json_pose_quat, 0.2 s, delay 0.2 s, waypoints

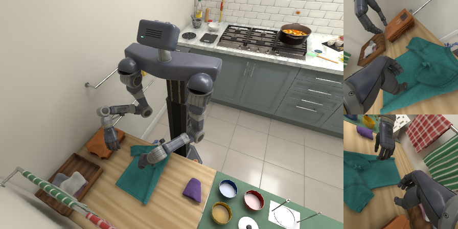R 359 -222 953, 6 6 -100, 71 70 8, 30, tips 15 24 124, 21 69 125, 4 69 126, -12 70 122, -28 72 109. L 365 3 883, 0 6 -100, -10 99 6, 31, tips 15 -24 124, 21 -70 125, 4 -70 125, -12 -70 122, -28 -72 109. Base. Camera 718 398 1899, -58 -33 -75, -43 90 -6
{"right": {"position": [0.359, -0.222, 0.953], "rotation": [0.017, 0.385, 0.922, 0.038], "gripper": 0.030, "thumb": [0.015, 0.024, 0.124], "index": [0.021, 0.069, 0.125], "middle": [0.004, 0.069, 0.126], "ring": [-0.012, 0.070, 0.122], "little": [-0.028, 0.072, 0.109]}, "left": {"position": [0.365, 0.003, 0.883], "rotation": [0.002, -0.051, 0.998, 0.031], "gripper": 0.031, "thumb": [0.015, -0.024, 0.124], "index": [0.021, -0.070, 0.125], "middle": [0.004, -0.070, 0.125], "ring": [-0.012, -0.070, 0.122], "little": [-0.028, -0.072, 0.109]}, "base": [0.000, 0.000, 0.000]}

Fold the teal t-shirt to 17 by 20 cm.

{"right": {"position": [0.359, -0.221, 0.952], "thumb": [0.015, 0.024, 0.125]}, "left": {"position": [0.405, 0.042, 0.896], "rotation": [0.002, -0.077, 0.997, -0.020], "thumb": [0.015, -0.023, 0.124], "little": [-0.028, -0.072, 0.110]}, "base": [-0.001, 0.000, 0.000]}
